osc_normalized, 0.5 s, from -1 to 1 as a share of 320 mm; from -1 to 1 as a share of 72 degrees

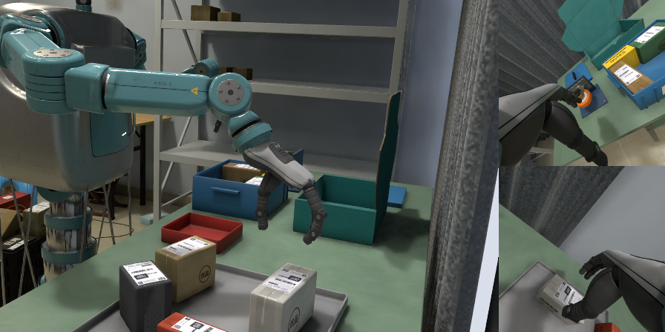R 652 -431 963, 1 0 -100, 95 -30 1, 68, tips 16 6 124, 21 88 125, 4 88 125. L 360 414 972, 0 0 -100, -100 0 0, 96, tips 15 12 123, 21 -106 124, 4 -106 125. Base. Camera 728 -1153 1229, -19 96 -23, 98 20 5

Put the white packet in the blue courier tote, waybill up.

[0.022, -0.062, -0.119, 0.007, 0.007, -0.003, -0.41, 0.000, 0.000, 0.000, 0.000, 0.000, 0.000, 0.000, 0.000, 0.000, 0.000, 0.000, 0.000, 0.000, 0.000, 0.000, -1.00, 0.000, 0.000, 0.000, 0.000, 0.000, 0.000, 0.000, 0.000, 0.000, 0.000, 0.000, 0.000]
